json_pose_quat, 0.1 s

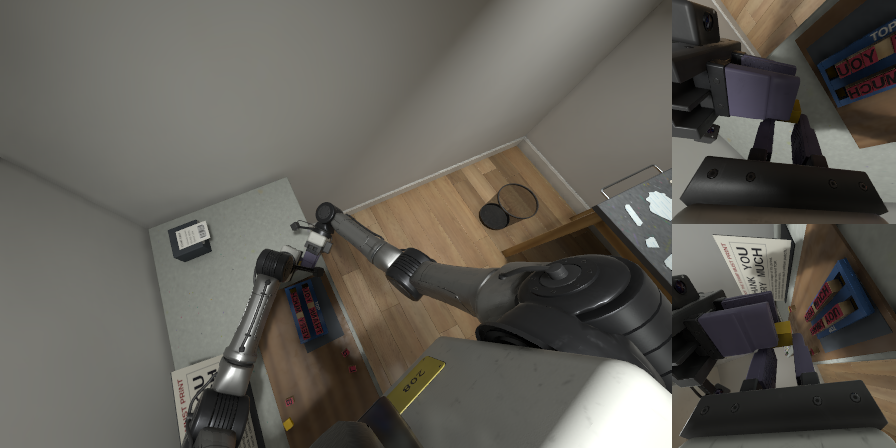R 394 -78 162, -41 86 -29, 12 -27 -96, 23. L 426 -47 171, 12 -27 -96, -41 86 -29, 23. Base. Head -40 69. Camera 203 -36 965, 28 -23 -93, -64 -77 0
{"right": {"position": [0.394, -0.078, 0.162], "rotation": [0.580, -0.785, -0.174, 0.131], "gripper": 0.023}, "left": {"position": [0.426, -0.047, 0.171], "rotation": [0.030, -0.220, 0.964, -0.144], "gripper": 0.023}, "base": [0.000, 0.000, 0.000], "head": [-0.694, 1.199]}

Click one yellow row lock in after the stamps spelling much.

{"right": {"gripper": 0.040}, "left": {"gripper": 0.000}}
